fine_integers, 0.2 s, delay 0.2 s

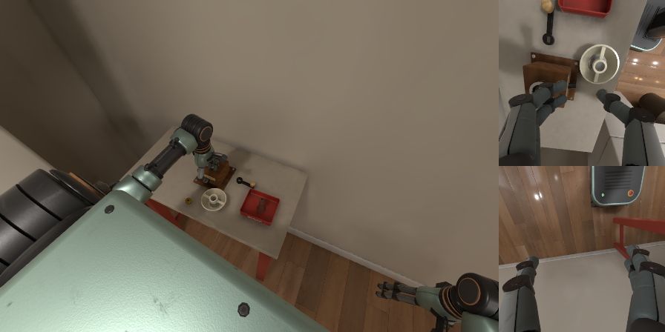R 364 -312 169, 0 0 -100, 0 100 0, 126, tips 0 -75 146, 12 74 147, -12 74 147. L 425 412 172, 0 1 -100, -97 -23 0, 44, tips 0 31 146, 12 -30 146, -12 -30 147. Base. Head 32 54. Camera 114 39 848, 50 31 -81, 52 -85 0
36448,-31195,16900,1,-31399,-1,12610,0,-7488,14559,1151,7362,14675,-1152,7362,14675,42482,41204,17223,-24536,19478,59,4414,0,3124,14569,1152,-2986,14639,-1152,-3014,14654,0,0,0,5503,9398

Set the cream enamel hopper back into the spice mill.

36510,-31180,16876,0,-31407,-12,12610,0,-7487,14560,1152,7360,14675,-1151,7360,14675,38492,38189,10241,-23252,21151,10,4439,0,3135,14566,1152,-2997,14633,-1152,-3081,14643,7,-4,0,5486,9404
